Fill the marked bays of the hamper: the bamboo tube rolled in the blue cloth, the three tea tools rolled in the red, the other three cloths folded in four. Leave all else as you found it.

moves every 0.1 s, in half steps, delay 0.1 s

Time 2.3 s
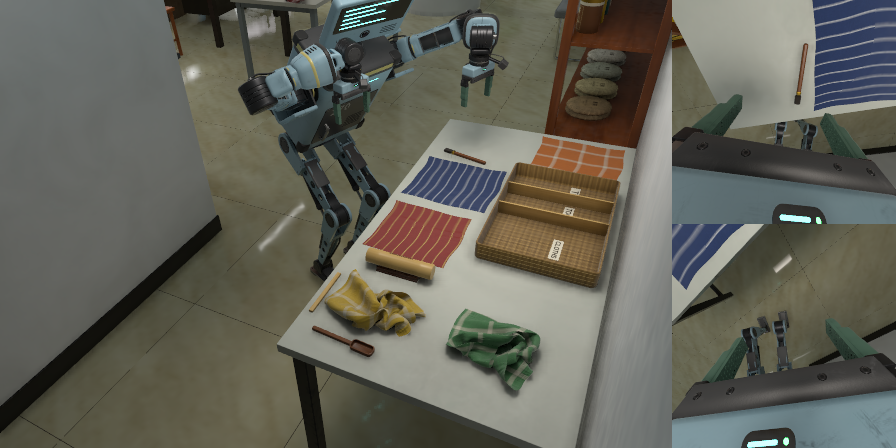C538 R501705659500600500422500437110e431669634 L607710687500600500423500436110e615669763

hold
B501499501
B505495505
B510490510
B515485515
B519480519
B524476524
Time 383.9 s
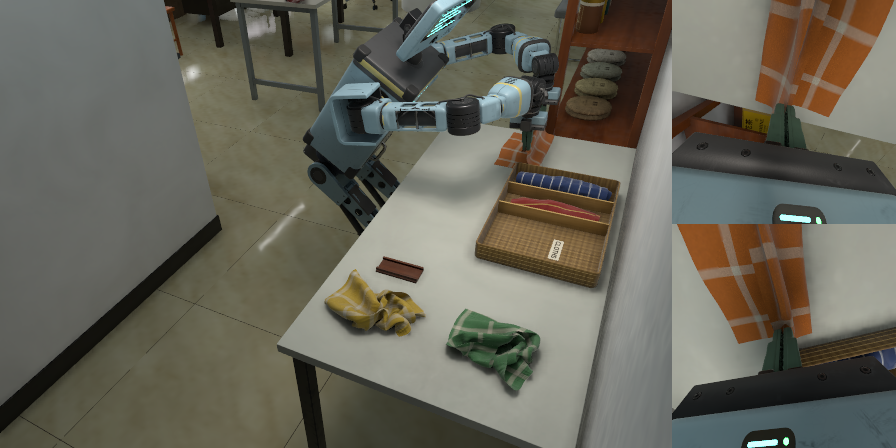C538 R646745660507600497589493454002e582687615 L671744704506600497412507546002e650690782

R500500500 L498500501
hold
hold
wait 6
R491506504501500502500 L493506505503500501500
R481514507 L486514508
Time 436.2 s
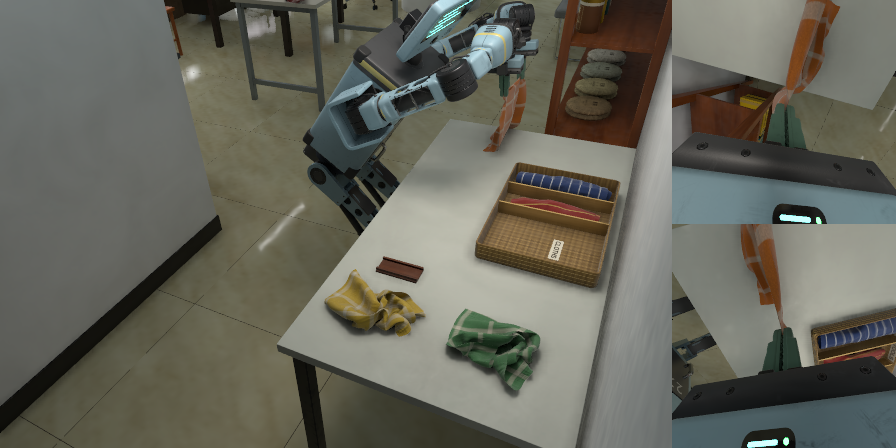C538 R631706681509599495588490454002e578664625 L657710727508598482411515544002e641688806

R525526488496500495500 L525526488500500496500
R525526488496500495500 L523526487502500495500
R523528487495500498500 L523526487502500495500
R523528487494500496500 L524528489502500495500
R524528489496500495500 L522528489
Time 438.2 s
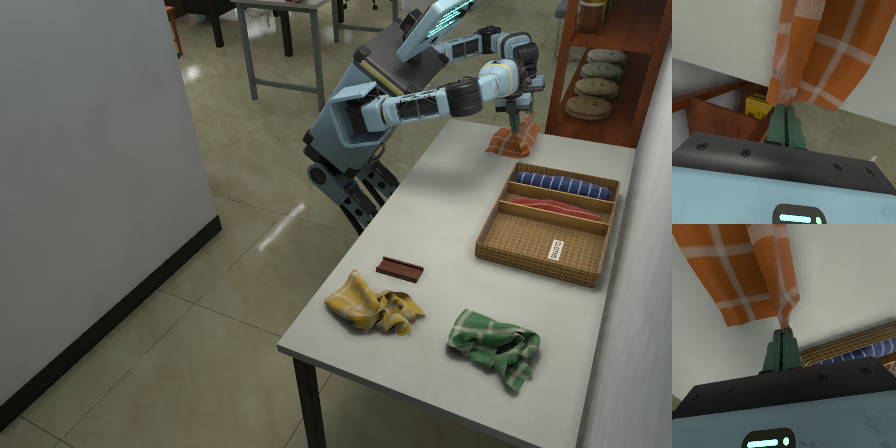C538 R640738676516598487587479456002e583677623 L665742723516598486413521544002e642699805

R496504501
hold
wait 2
R498500501
R491506505499500498500 L494504502499500498500
R485512510498500494500 L489510504500500494500
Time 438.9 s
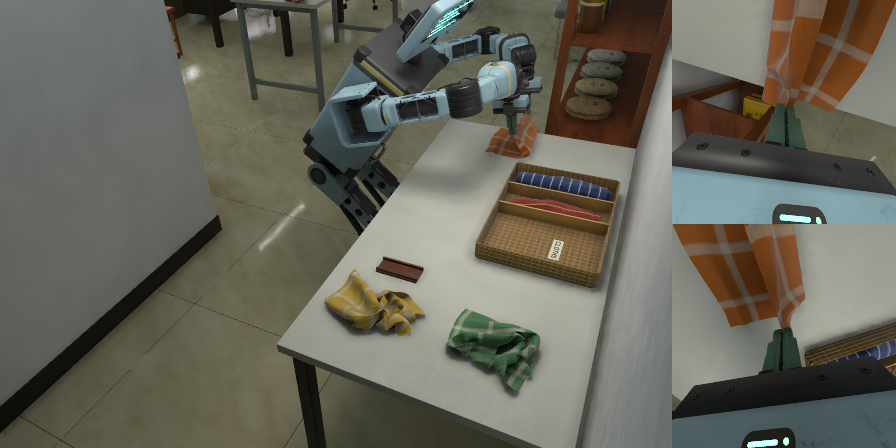C538 R639739677517598487587479456002e583677623 L664743723516598486413521544002e642699806

R479518512498500494500 L486514508500500494500
R477520513498500494500 L482516509500500494500
R474524516500500494500 L480518510500500494500
R470528518500500494500 L480520510
R470534518500498496500 L478524511499500496500
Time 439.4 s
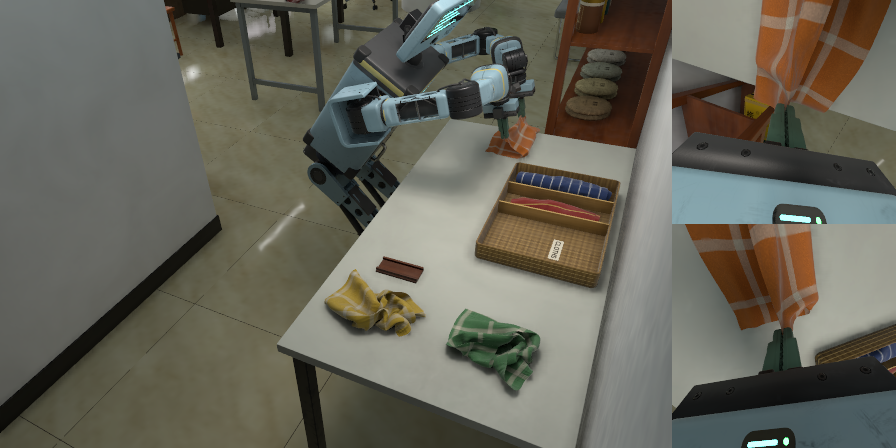C538 R632744681522596485586473456002e583678622 L659747725522597486414526544002e640701810

R470536518499498496500 L479526512498500494500
R472536517498500494500 L481526512500500494500
R475534518500500494500 L482526509500500494500
R478532515500500494500e505506509 L484524508500500494500
R481530512e505506507 L486520508500500494500
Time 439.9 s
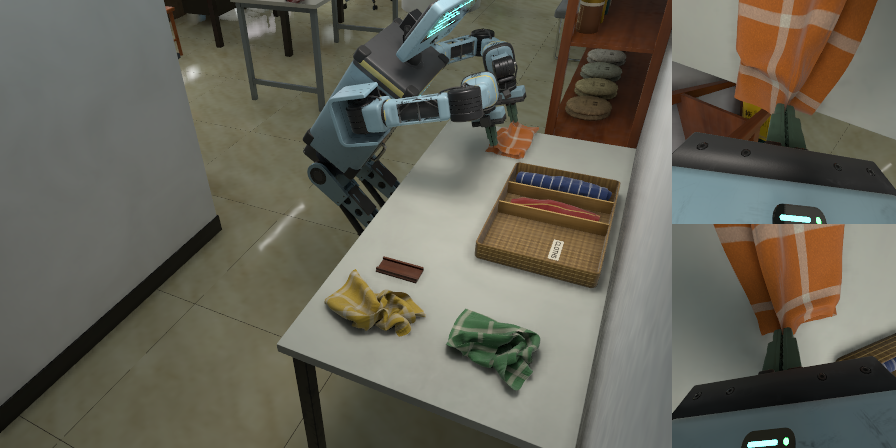C538 R625754686527595485584469456002e585681624 L654754728527595485415531543002e637704814

R484526508498500494500e505508509 L487518505500500496500
R486524508500500494500e504508505 L491516504499500496500
L496508501499500496500
hold
R500500500
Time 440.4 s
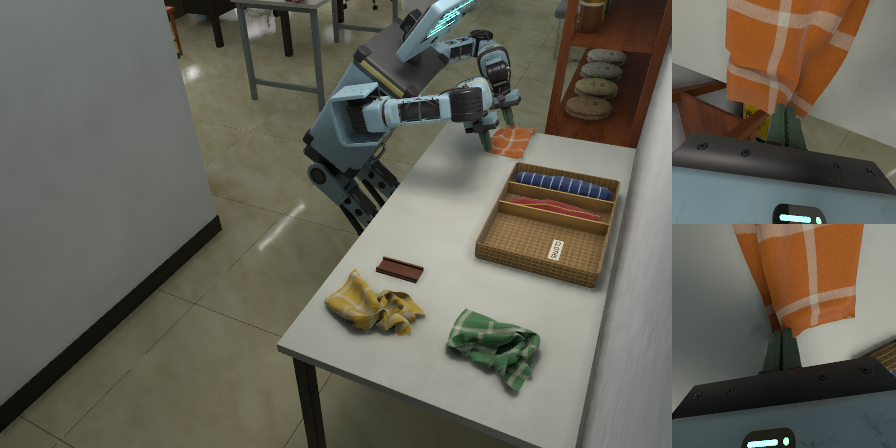C538 R622758688531594485583466456002e586683625 L652757729531594484417534543002e636705815

hold
hold
R496500501500500500510 L497500503500500500510
R493498503498500501517 L493498505500500500517
R491496505 L491496505
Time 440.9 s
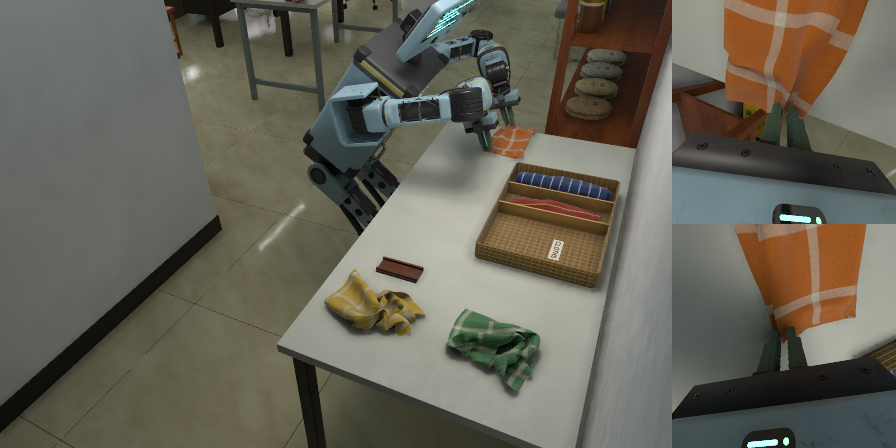C538 R621758688530594484583466457019e586682625 L652757730530594484417534543019e636705816

R491496505500500500509 L489496504500500500509
R491496504 L489496504
R491492504 L491494504
R490478506 L491478505
R488462507 L488460507e496476506
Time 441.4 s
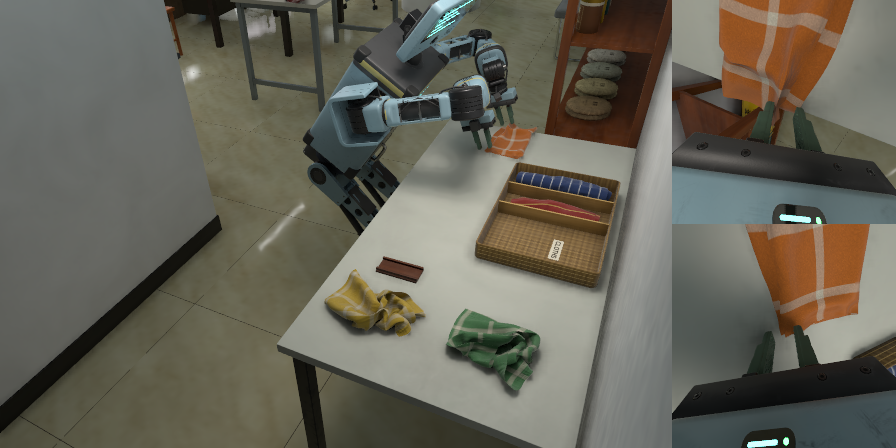C538 R619755689530594485583466457028e585681626 L649754731530594484417534543028e635704817

R488446507 L488444507
R487436505502500499503 L490440506498500501503
R486446491509500496500 L497458510494496507500
R485456473518498495500 L505480513488490513500
R483462457521498494500 L510490515483488517500
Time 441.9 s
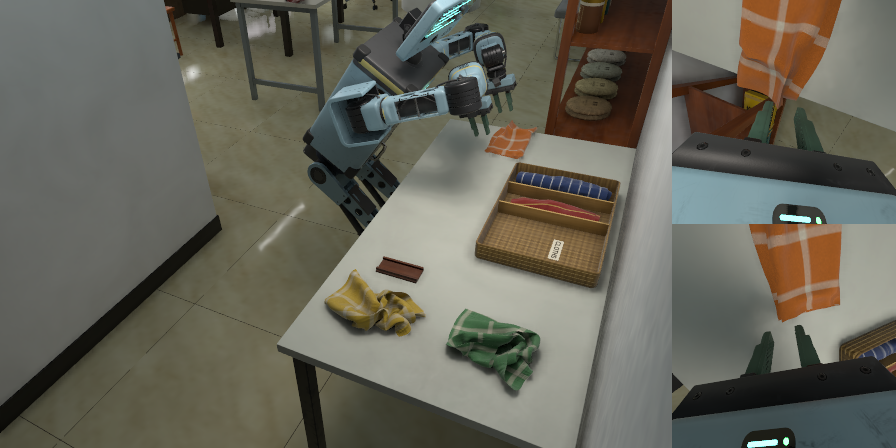C538 R615741687533594491583467455031e580674619 L648743733527594481414532539031e632699821

R480458448523498493503e438494406 L514490518481488518504
R477456436523500493500 L515488522482488515500
R476456428523500493500 L516488524482486515503
R476458421523498493500 L515488522483486517500
R478464421523498493504 L512490521483488517500
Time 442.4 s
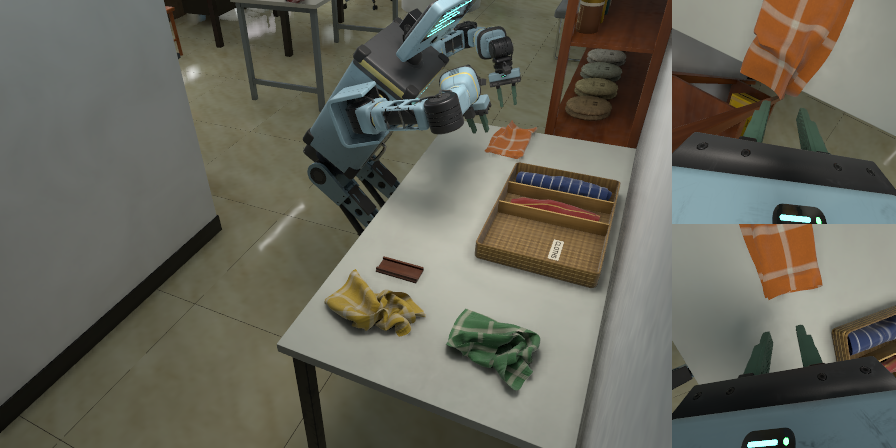C538 R609730670539591511581471449034e559676592 L652740739515594468405523523038e622700830

R481470424523500493500 L512492519483488517500
R483476429523500493500e394532436 L510494515484488515500
R488480440522498491500 L505496509491494510500
R490484452521498492500 L501500504497498503503
R495492470514500497500
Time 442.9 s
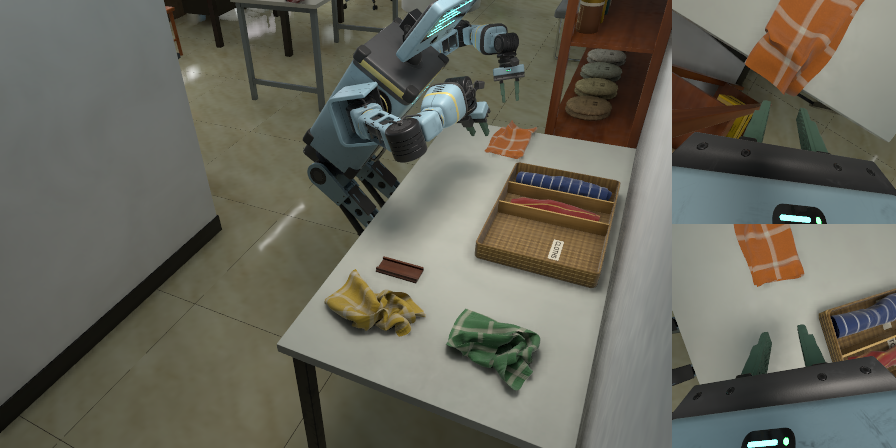C538 R605723652545584530580477445038e532686576 L653738742508591459402515514041e617700834

R498498490504500500503
R501500502500500500500
R501500502
hold
hold
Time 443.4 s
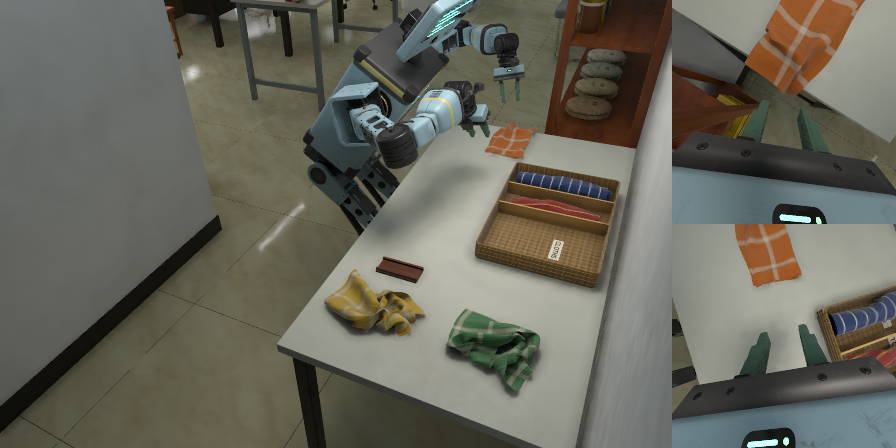C538 R605723651546583531580477444041e530687575 L654738742508591459402515514041e617700834

L503502503494492513500
L505504509488486524500
L507506512486482529500
L507508512487482528500
L507510512488482530500
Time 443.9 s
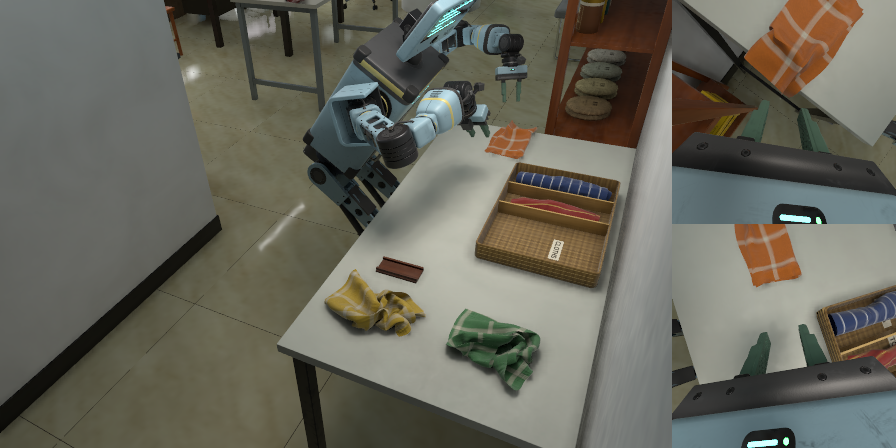C538 R605723651546583531580477444041e530687575 L655740744496587451400496501041e615700836

L507510512488482530500
L510512513486482529500
L511512513486482529500
L511516511487482528500
L513518510487482528500
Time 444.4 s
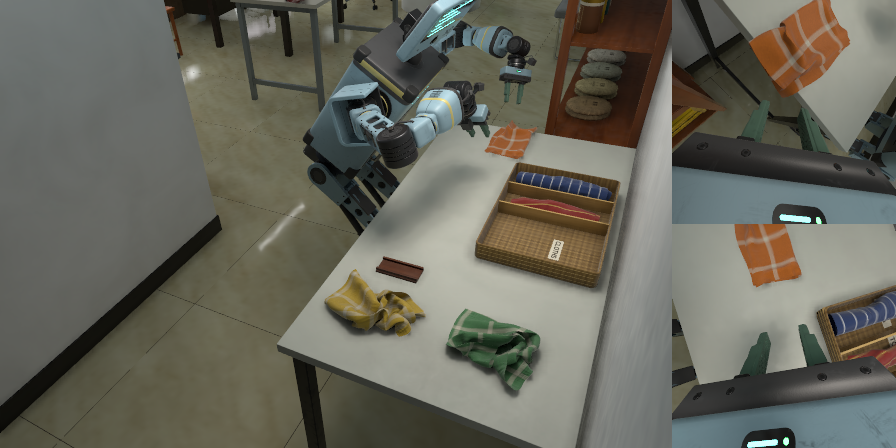C538 R605723651546583531580477444041e530687575 L657743747482578439406468487041e614701837

L512520508487482528500
L513522506487480528500
L513524501487482528500
L514524499486482529500
L513526495486482529500
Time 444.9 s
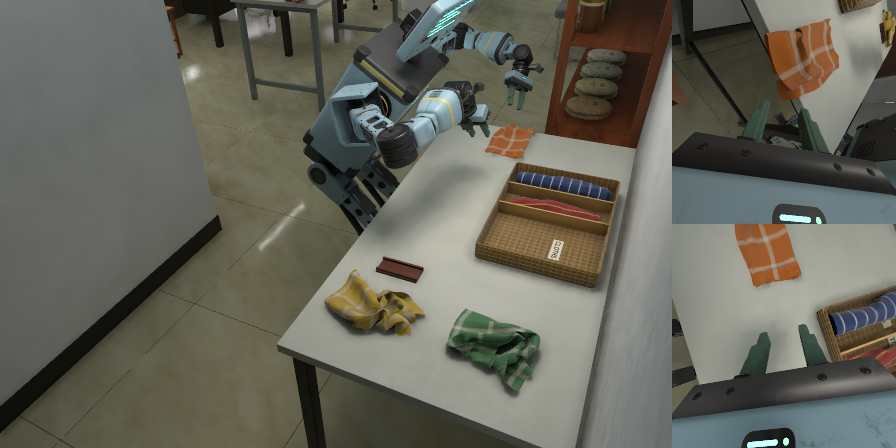C538 R605723651546583531580477444041e530687575 L661749749474563427421442478041e615703836

L510526492487482528500
L509524490487482528500
L510520487487482528500
L509518484487482528500
L507518484486482529500
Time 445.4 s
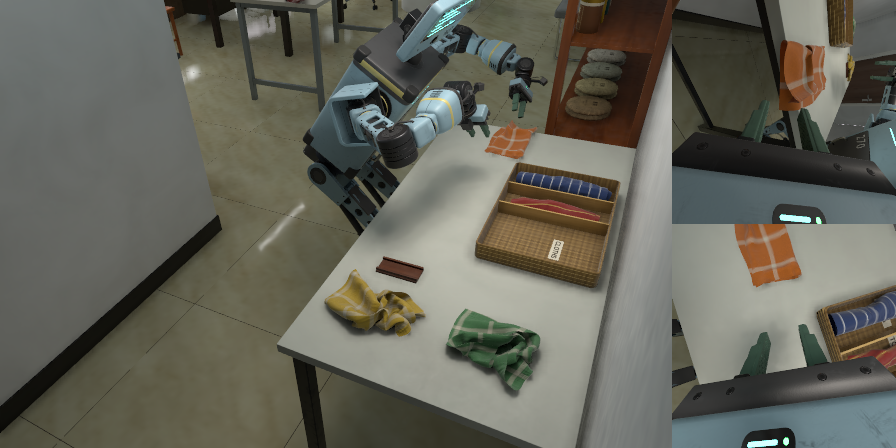C538 R605723651546583531580477444041e530687575 L664755746473547416444421474041e618706834

L507516484486482529500
L504512483487482528500
L502508484491486521500e499514498
L501504491493490516500e496522500
L500502494494492513500e491524504
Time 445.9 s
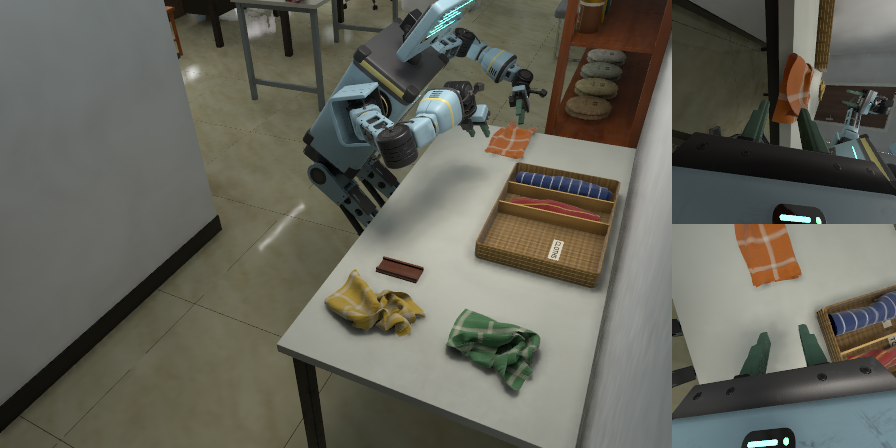C538 R605723651546583531580477444041e530687575 L665758742476532408467409477041e619710832

L502504495495492510500e491524504
L502504493495494510500e494526500
L501502491493492516500e488530502
L500504489491488521500e487538501
L499504487490484523500e482542503
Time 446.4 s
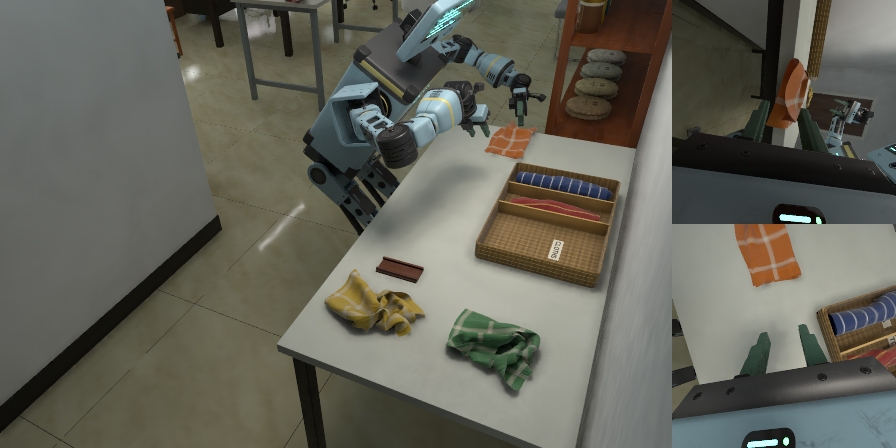C538 R605723651546583531580477444041e530687575 L665759740480524405482404480041e616718833

L501502487489482526500e477546502
L500502489488486524500e479540502
L500500496492492514500e487522501
hold
hold
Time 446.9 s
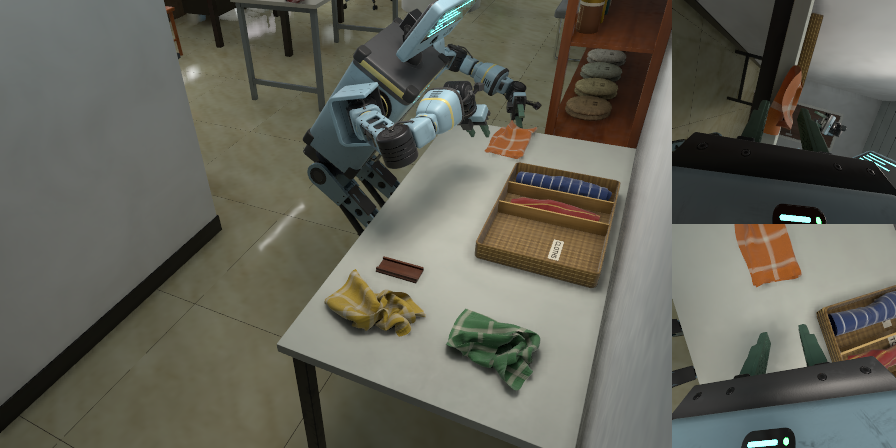C538 R605723651546583531580477444041e530687575 L665759738487514402499401486041e612725833

hold
L499502486e498518494
L497506471e498534488
L495508465e497538486
L495506465e498538484
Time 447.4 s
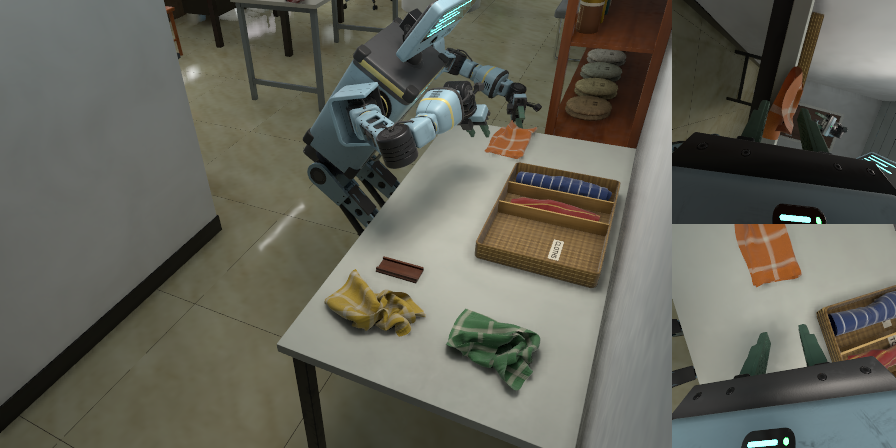C538 R605723651545583531580478444041e530687575 L664760733487514402499401486041e612731831

L497504471e499532486
L497502475e499524487
L498500479e500518489
L498500479e500518489
L499500487
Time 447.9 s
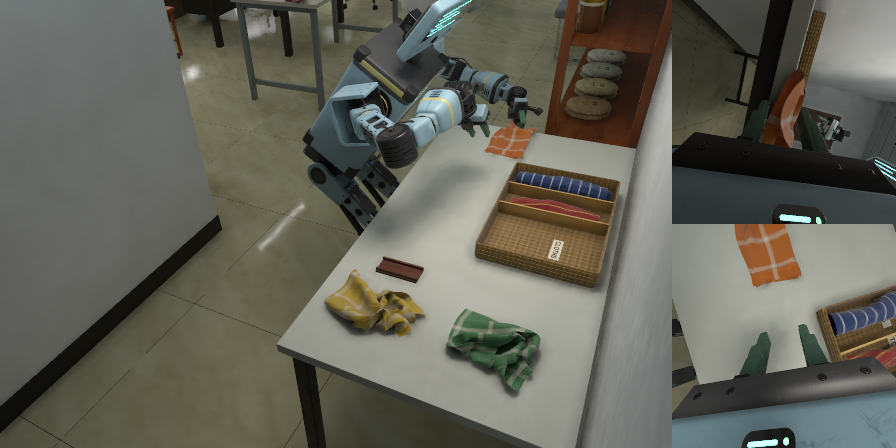C538 R605723651546583531580477444041e530687575 L664760726487514402498401486041e612738828

hold
hold
hold
L498500501500500500489
L498498501500500500479e495510498
L500496500e492514497
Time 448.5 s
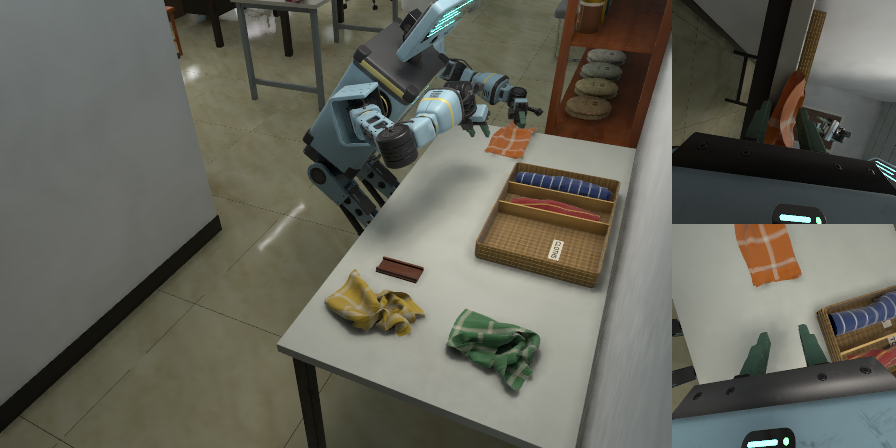C538 R605723651546583531580477444041e531687575 L663760726487514402498401486021e612739827

L500496500500500500489e494512496
Le497508497
L500498500500500500495
L500498500500500500495
L500496500
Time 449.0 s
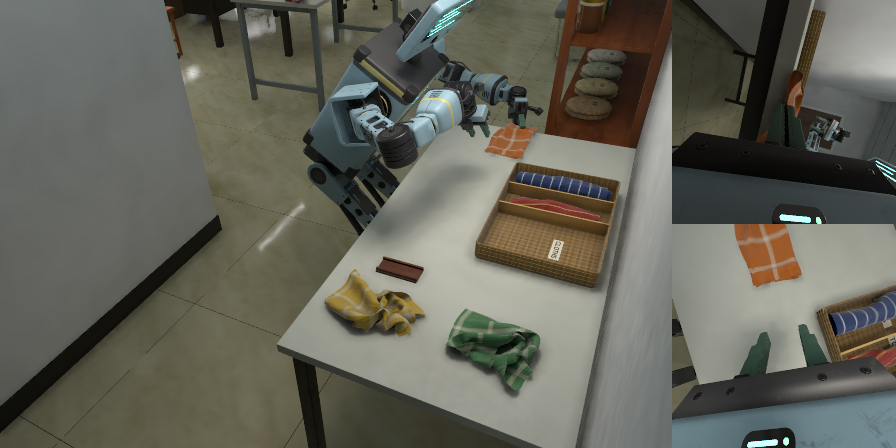C538 R605723651545583531580477444041e530687575 L663759726487514402498401486003e611740827

hold
hold
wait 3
L499488498
L499476496502500499500
L499470496509500495500
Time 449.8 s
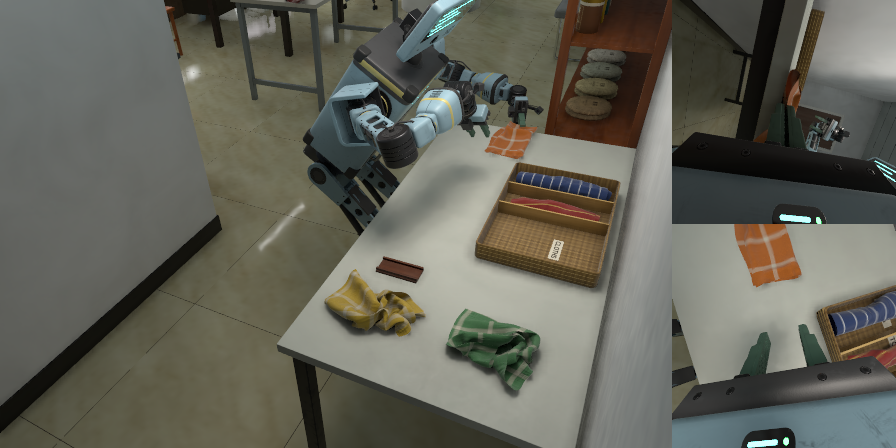C538 R605723651546583531580477444041e530687575 L663756725487515402498401485003e611739828

L497472497513500490500
L496470495515500490500
L496468495516500492500
L496466495516500492500
L493466494517500489500
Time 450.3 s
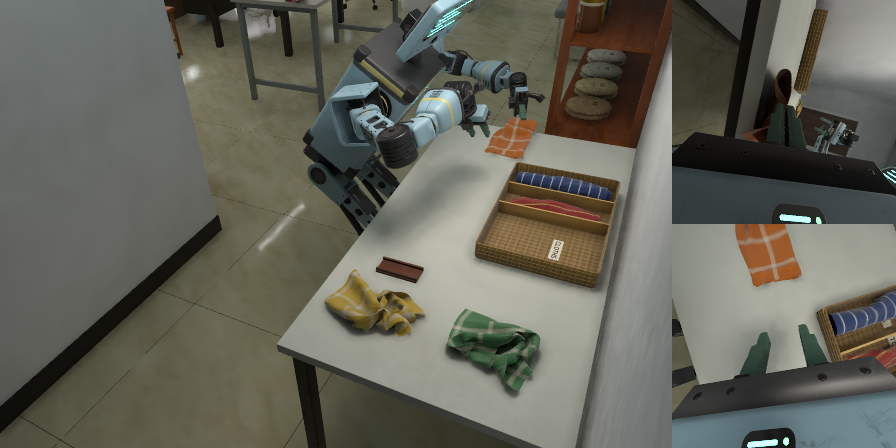C538 R605723651546583531580477444041e530687575 L662748724488529405490405472003e614728831

L495462493517500489500
L495460493516500492500
L493458492516500492500
L493456492517500489500
L493452492517500489500
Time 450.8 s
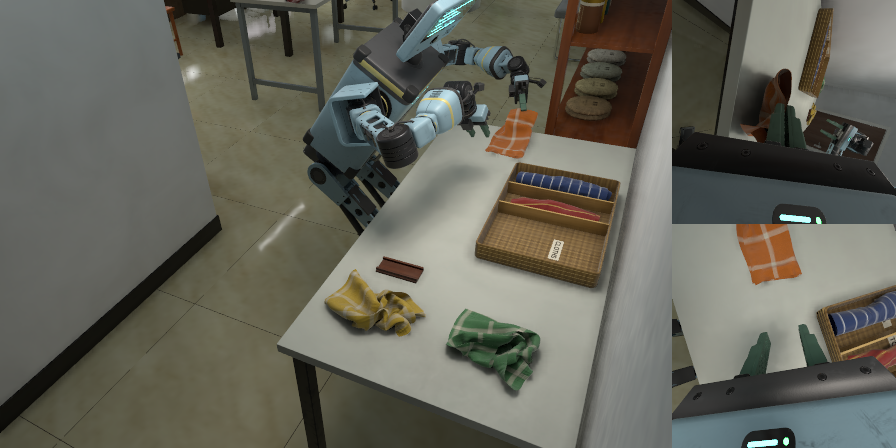C538 R605723651545583531580477444041e531687575 L661737722492545411481412457003e618718832

L491450493516500492500
L491448493516500492500
L493448492515500490500
L493448492515500490500
L491446493516500492500
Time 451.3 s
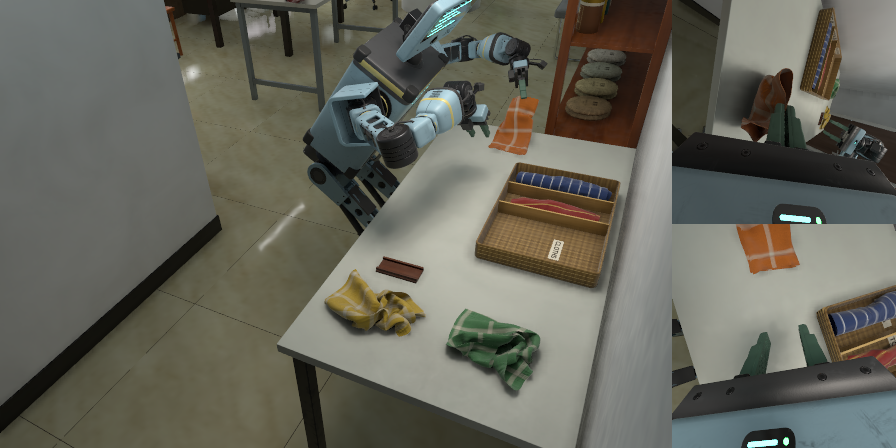C538 R605723651546583531580477444041e531687575 L658724720497558419474421445003e623716828

L491444493518500491500
L492444495517500489500
L492444497515500490500
L493446498516500492500
L495448498518500491500
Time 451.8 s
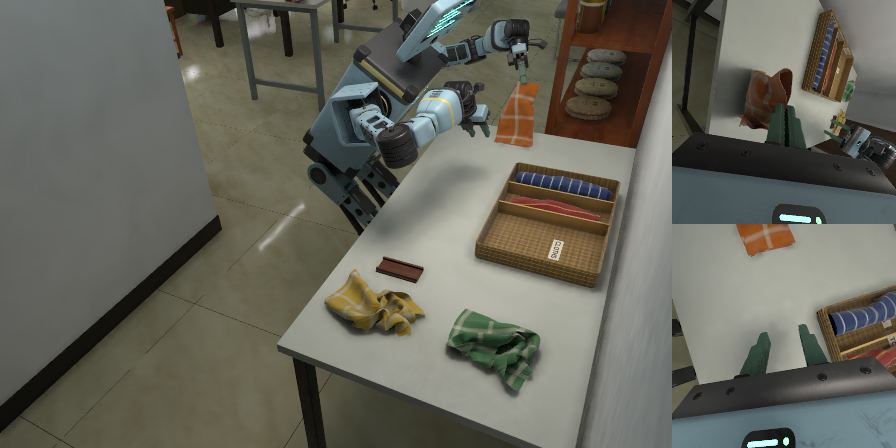C538 R605723651546583531580477444041e531687575 L656709719503570429467433433003e633714818

L495450498517500489500
L496452500515500490500
L494454502516500492500
L495456504516500492500
L497458503516500492500
